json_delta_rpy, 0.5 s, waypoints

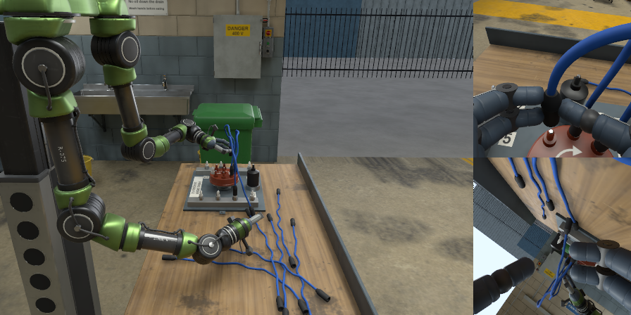R 529 35 104, 33 87 -35, -77 4 -63, 30, tips 0 -24 129, 12 23 131, -12 23 131. L 465 539 182, 92 8 -39, 9 -100 0, 10, tips 0 13 129, 12 -15 128, -12 -14 131. Base. Camera 476 -1004 750, 1 93 -36, 100 0 1

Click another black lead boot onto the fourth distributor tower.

{"right": {"position": {"x": -0.1, "y": -0.5, "z": 0.0}, "rotation": {"roll": 0.1, "pitch": 0.0, "yaw": 0.0}, "thumb": {"thumb_x": 0.0, "thumb_y": 0.6, "thumb_z": -0.1}, "index": {"index_x": 0.0, "index_y": 0.4, "index_z": -0.3}, "middle": {"middle_x": 0.0, "middle_y": 0.4, "middle_z": -0.1}}, "left": {"position": {"x": 8.1, "y": -1.2, "z": -19.2}, "rotation": {"roll": 0.0, "pitch": 0.2, "yaw": 0.2}, "grip": 0.00, "thumb": {"thumb_x": 0.0, "thumb_y": -20.0, "thumb_z": -13.0}, "index": {"index_x": 0.0, "index_y": 16.0, "index_z": -10.0}, "middle": {"middle_x": 0.0, "middle_y": 21.0, "middle_z": -15.0}}}
